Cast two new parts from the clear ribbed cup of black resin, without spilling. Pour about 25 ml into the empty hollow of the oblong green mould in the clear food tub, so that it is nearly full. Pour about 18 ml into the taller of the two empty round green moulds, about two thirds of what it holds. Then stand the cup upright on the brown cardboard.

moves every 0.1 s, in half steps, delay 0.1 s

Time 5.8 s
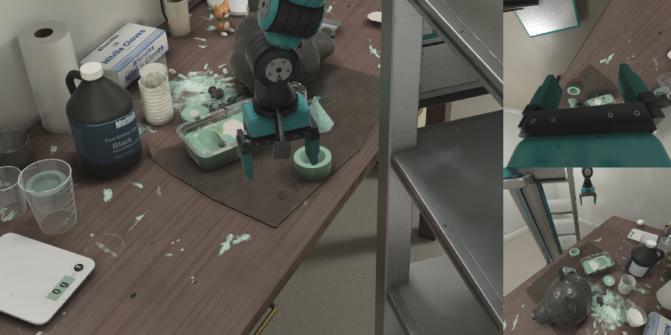C539 R496709511500600500403500475094e535592521

hold
R501502510502492500500
R502508524504480502500
R506514546506462502500
R510522567510444501497
R511528585514428501500
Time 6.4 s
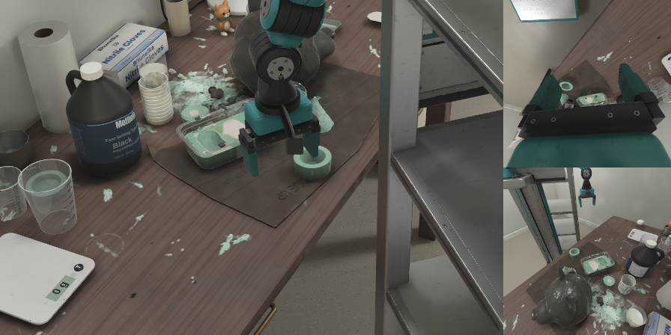C539 R497711518499600503410500456091e535593522

R512530595516420501500
R512530599518416499500
R510530600520416496497
R512530601522416494500
R512528599521418492500
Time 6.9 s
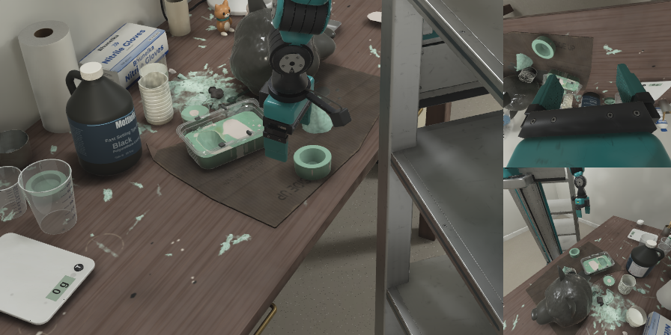C539 R500719544493598516463512408088e531597533

R512530599523416490500
R512532601525416488497
R512530599525418484500
R512530599527418482500
R512530599527420482500
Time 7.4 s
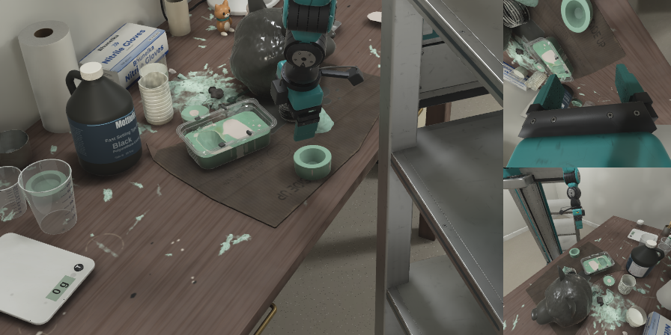C539 R503727568487595528531530410085e528604547

R512528599528422480497
R510530601530422475500
R510528598530422473500
R510528598530424473500
R512530601532424471497
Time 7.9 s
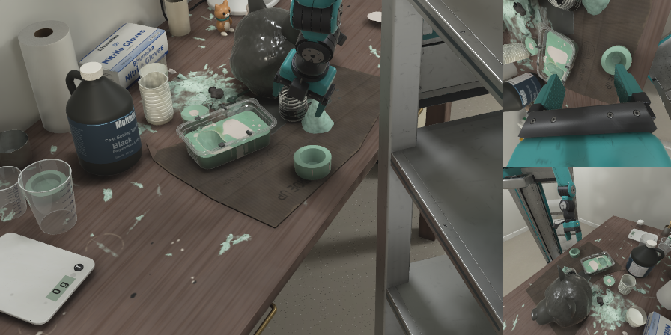C539 R507735597481589541590533470082e528614564

R512530597532428469500
R512530597533428467500
R506538594530438469500
R495552589522454478500
R488556571515472487500
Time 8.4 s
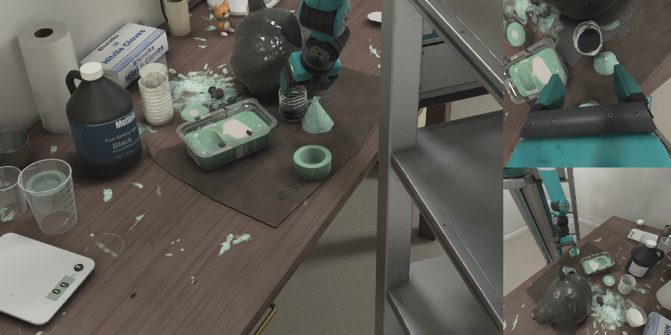C539 R509745623476582552594505535079e533627581

R486546545
R488526521
R495512508
hold
hold
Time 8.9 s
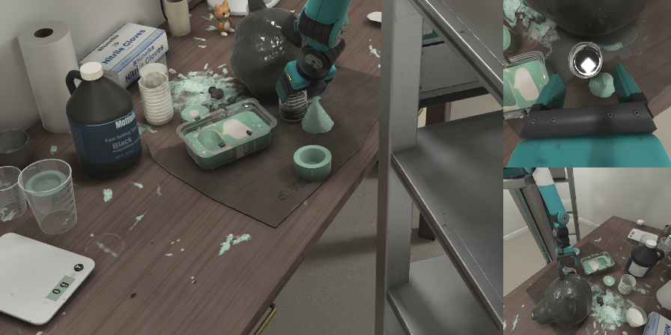C539 R507753632475581553591500542079e536640587

R497512506
R491524515
R490538523
R486542527
R488540525
R492532519
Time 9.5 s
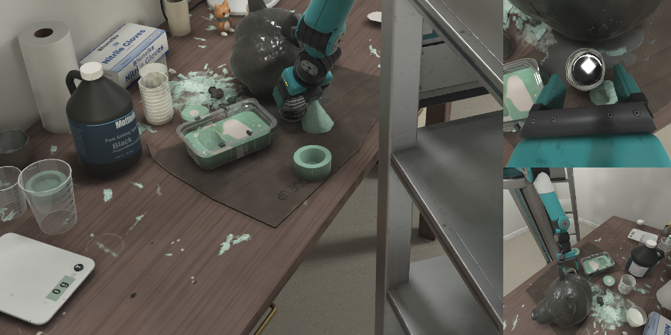C539 R505760636475581553591500542079e538649588

R493526513
R495520510
R498510504
hold
hold
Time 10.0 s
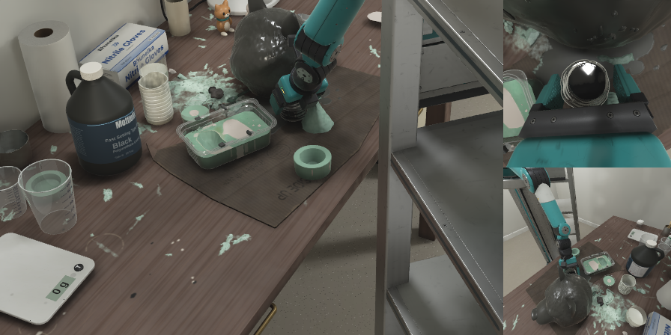C539 R503767640475581553591500542079e541657588

R500500500500500500497
hold
R500500500500500500497
hold
R500500500500500500497
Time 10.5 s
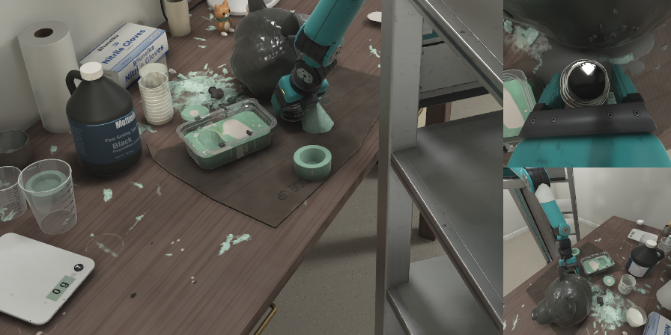C539 R503767640475581553591500542073e541657588

hold
R500500500500500500497
hold
R500500500500500500497
hold
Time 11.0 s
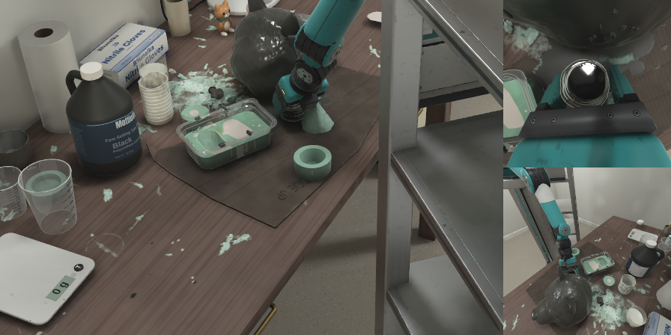C539 R503767640475581553591500542067e541657588

R500500500500500500497
hold
R500500500500500500497
hold
R500500500500500500497
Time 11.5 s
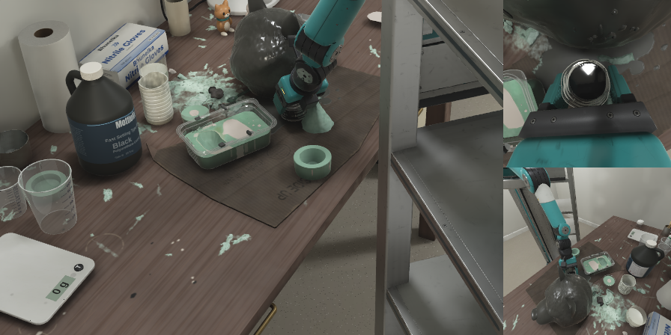C539 R503767640475581553591500542062e541657588

R500500500500500500497
R500500500500500500497
R500500500500500500497
R500500500500500500497
R498498500500500500497
R494486497500500500497
R489472493
R485458487500500500497
R481448486
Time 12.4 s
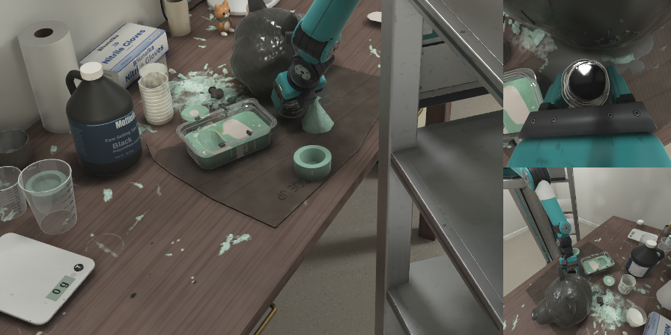C539 R502763639475581553591500542061e539654588

R479440484
R476442482498502500497
R468448477494506504500
R457454469489512511500
R453468466483518515500
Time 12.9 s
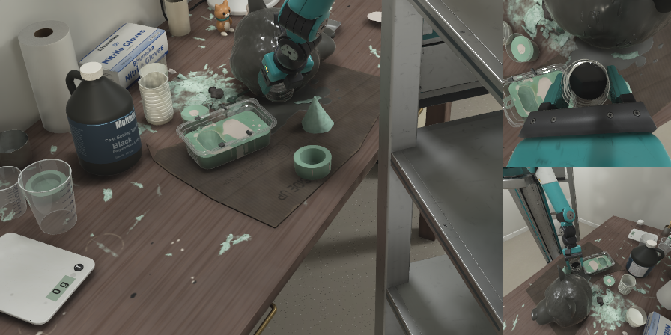C539 R496750634475582552591502540061e535640585

R451476466479522518500
R451482464479522518500
R449484464479522516500
R451490464479522516500
R451490466477524516497
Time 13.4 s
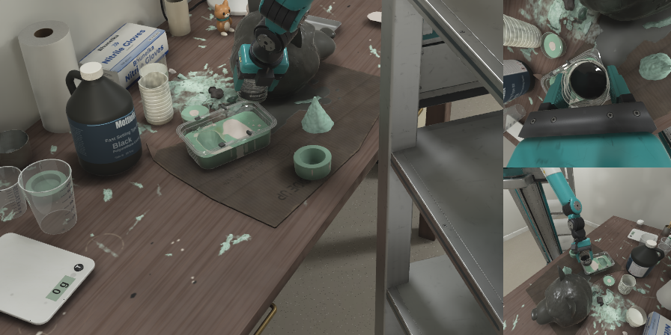C539 R481743624471586542596524518061e532635580

R451494464477524514500
R451496464477522514500
R449500464477524514500
R449500464477524512500
R451504464479522512500
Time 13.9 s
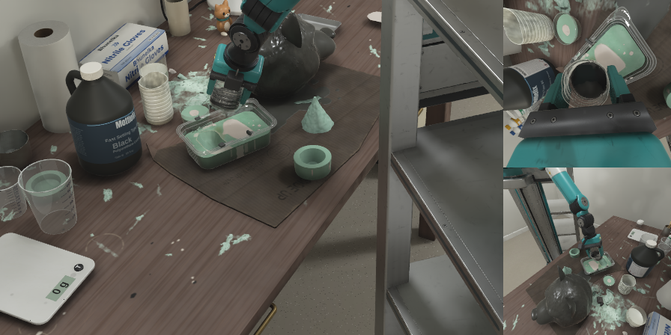C539 R468742615467590530592537490061e530638576

R451506464479524512500
R455510466479522510500
R455510468479522508500
R464508473481518508500
R470506478486514505500
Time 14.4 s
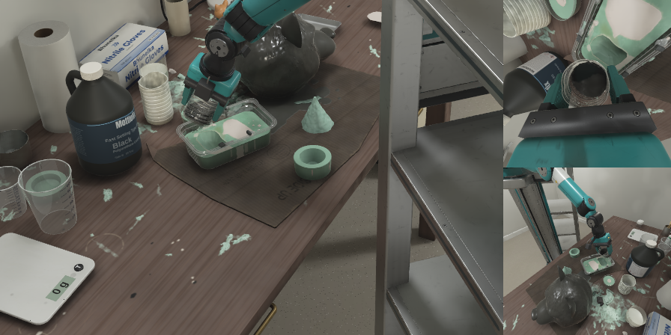C539 R456744606465592520584540464061e529648572

R479504486490510505500
R485504489492508503500
hold
hold
hold
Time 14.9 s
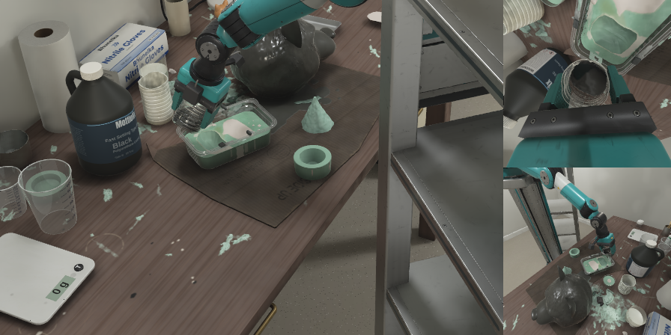C539 R451745603464592516580539455061e530657570

R500500500
hold
hold
hold
hold
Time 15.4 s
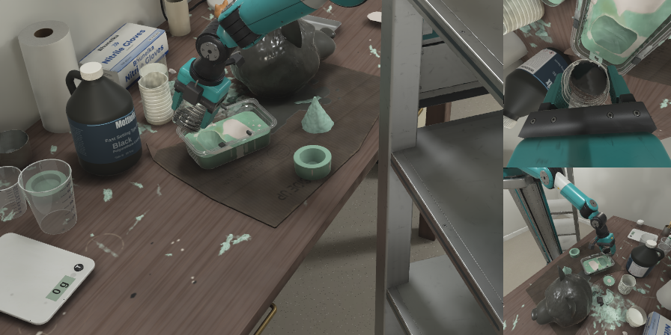C539 R451745603464592516580540455061e530657570

hold
hold
hold
R500500498498500504500
R500498498495500508500
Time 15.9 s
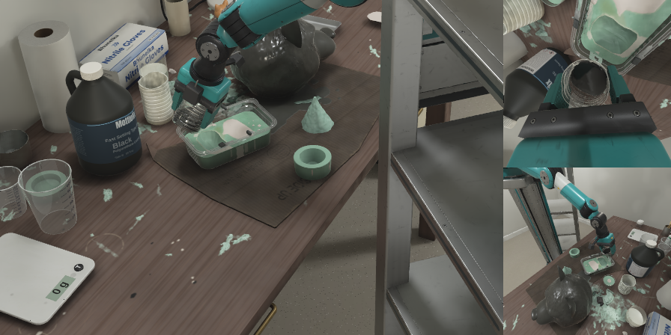C539 R451745603464592516580540455061e530657570

R500498500493500513500
R502498498491500513500
R504500498491500511500
R502496498493500511500
R500498498495500506500
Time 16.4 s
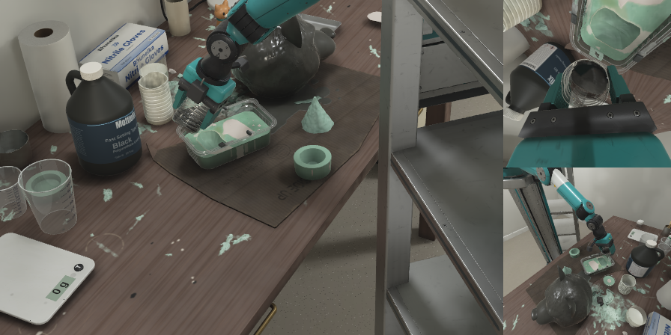C539 R452745602454588509576545452061e531652574

R500500500
R500500502498500502500
hold
R500500500498500502500
hold
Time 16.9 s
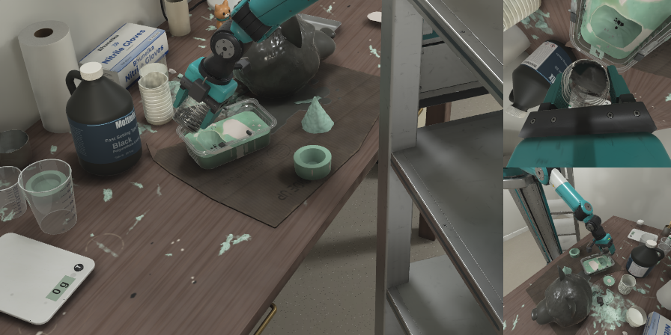C539 R452745602451587507574546451061e531651575

R500500500498500502500
R500498500498500504500
hold
hold
R500500498498500502500
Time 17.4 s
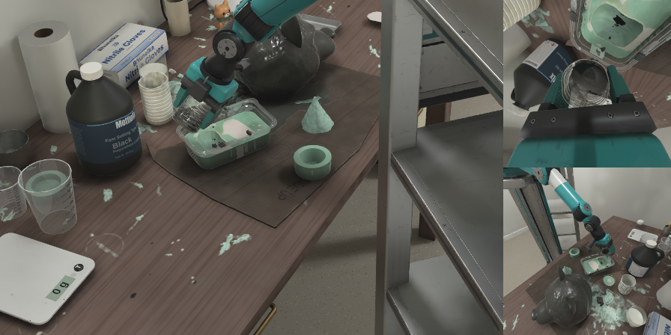C539 R452745602449586506573547450061e532651576

hold
R500500500498500502500
hold
R502500502498500502500
hold
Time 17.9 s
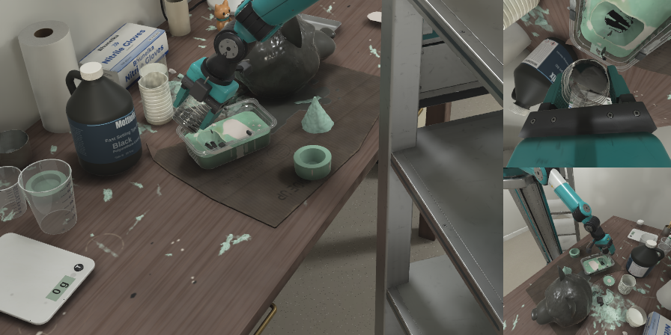C539 R452745602448585505572547450061e532651576

R500500500498500502500
R498500500498500504500
R500500500
hold
R500498500498500502500
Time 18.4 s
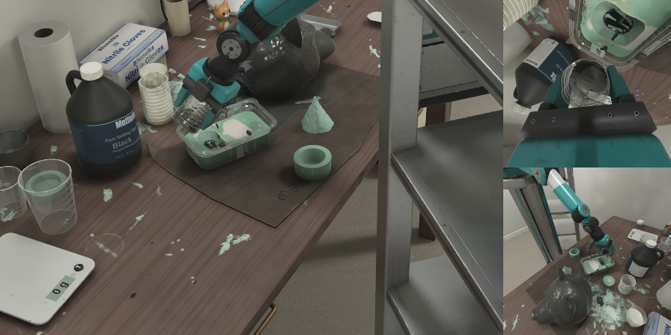C539 R452745602446584504571548449061e532651577

hold
R502500500498500502500
R500500498
R500500500498500502500
R500500500498500504500
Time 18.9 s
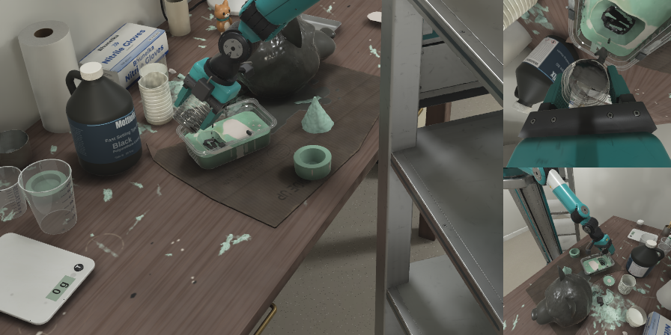C539 R452745602445583503571549449061e533651578

hold
R500500500498500502500
hold
R500500500498500502500
hold
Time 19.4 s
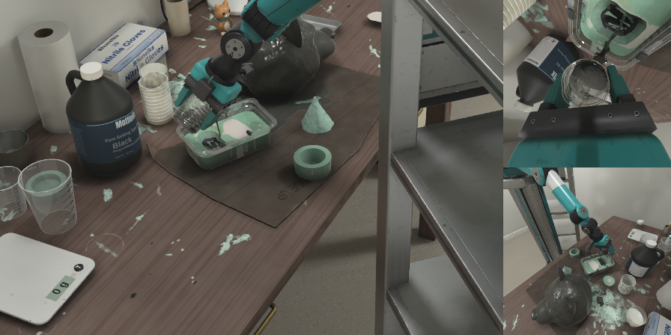C539 R452745602443582502569550448061e533652579

R502500500498500502500
R500500500498500502500
R500500502498500502500
R500500500498500502497
hold
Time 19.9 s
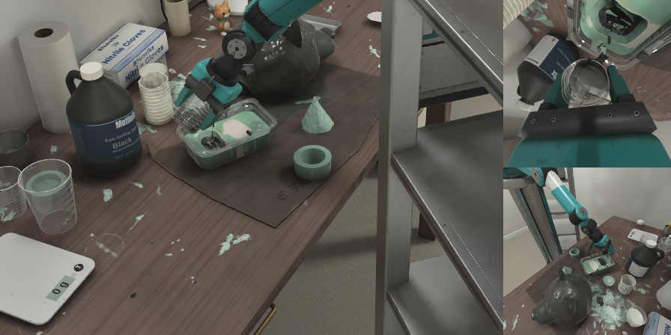C539 R452745602441581501568550447061e534652579

R500500500498500502500
hold
R502500500498500502500
R500498500498500504500
hold
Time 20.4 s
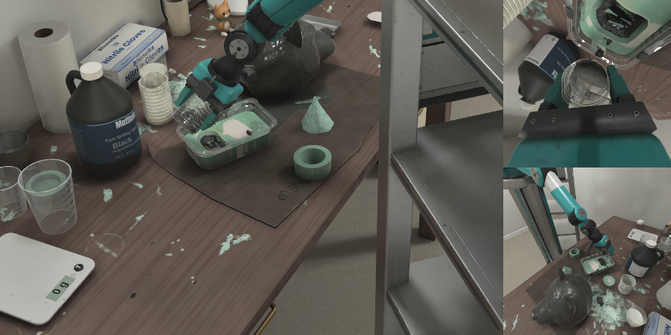C539 R452745602440580499567551446061e534652580

R500500500
hold
hold
hold
hold
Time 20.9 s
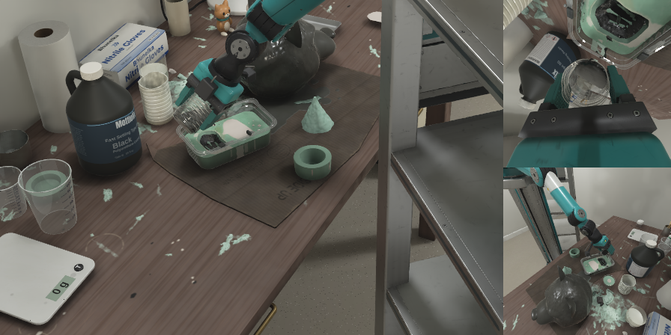C539 R452745602439579499567551446061e534653580

hold
hold
hold
hold
R500500500502500496497
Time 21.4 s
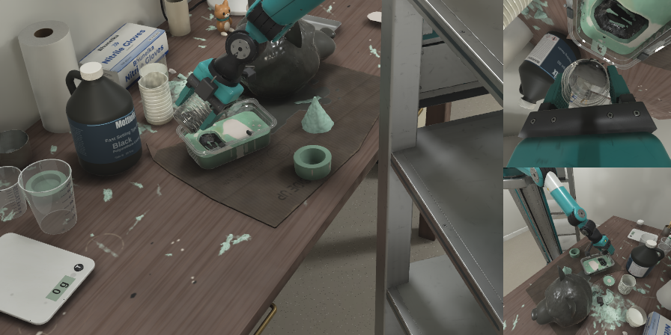C539 R452745602439579499567551446061e534653580

R500498500505500492500
R498496498511500487500
R500498498513500483500
R500500498513500483500
R500498500511500485500
